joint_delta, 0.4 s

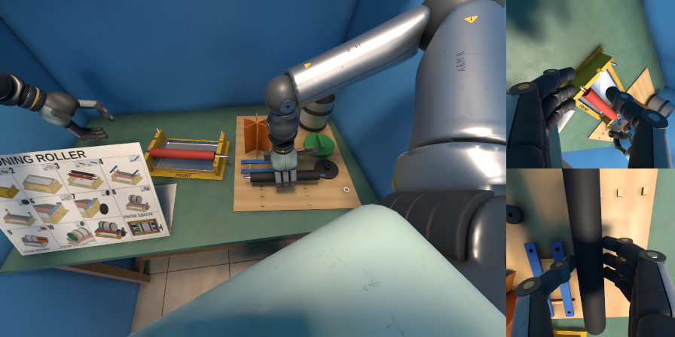R joints 121 47 -132 130 -72 5 10, 390 -288 888, -6 -14 -99, -91 41 0, 30, tips 0 -26 144, 23 22 147, 0 22 147, -23 21 146. L joints 105 23 -118 45 -56 48 -125, 759 188 1010, 17 -51 -85, 27 -80 53, 38, tips 0 29 145, 23 -27 147, 0 -27 147, -23 -27 146. Torso joints 696. Base. Head -27 54. Camera 122 -34 1413, 53 -27 -81, -45 -89 0

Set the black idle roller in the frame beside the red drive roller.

R633496566511477595252485t500526490i500486495m500484495r500487496 L499499500499501500500501t500501500i500500500m500500500r500500500 T501 B500500500
